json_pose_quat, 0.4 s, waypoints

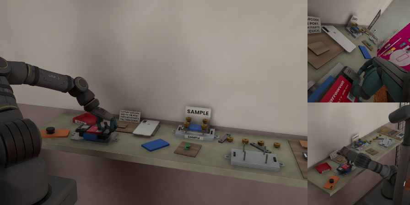R 493 -66 34, 11 0 -99, -3 -100 -1, 9, tips 14 23 91, 15 51 92, 5 37 56. Base. Camera -526 -501 512, 93 23 -30, 24 -97 2
{"arm": {"position": [0.493, -0.066, 0.034], "rotation": [0.002, -0.998, 0.015, -0.056], "gripper": 0.009, "thumb": [0.014, 0.023, 0.091], "index": [0.015, 0.051, 0.092], "middle": [0.005, 0.037, 0.056]}, "base": [0.000, 0.000, 0.000]}

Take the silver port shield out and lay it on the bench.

{"arm": {"position": [0.494, -0.068, 0.043], "rotation": [0.002, -0.998, 0.016, -0.056], "gripper": 0.004, "thumb": [0.014, 0.026, 0.089], "index": [0.016, 0.048, 0.090], "middle": [0.005, 0.038, 0.056]}}
